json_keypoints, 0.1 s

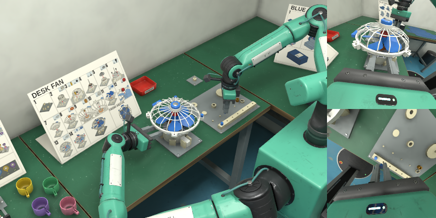R 493 -158 93, 0 0 -100, 69 -72 0, 10. L 587 148 101, -2 -97 -25, -100 3 0, 31. Base. Camera -218 899 1168, 54 -53 -65, -69 -72 1
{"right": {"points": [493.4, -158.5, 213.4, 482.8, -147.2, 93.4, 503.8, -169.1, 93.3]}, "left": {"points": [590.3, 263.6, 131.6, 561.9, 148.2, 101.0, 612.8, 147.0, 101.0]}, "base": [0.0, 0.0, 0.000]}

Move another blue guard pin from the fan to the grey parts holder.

{"right": {"points": [485.6, -170.8, 186.6, 478.3, -163.5, 66.6, 492.4, -178.2, 66.5]}, "left": {"points": [590.0, 262.7, 132.0, 576.9, 147.0, 101.0, 597.6, 146.5, 101.0]}, "base": [0.0, 0.1, 0.000]}
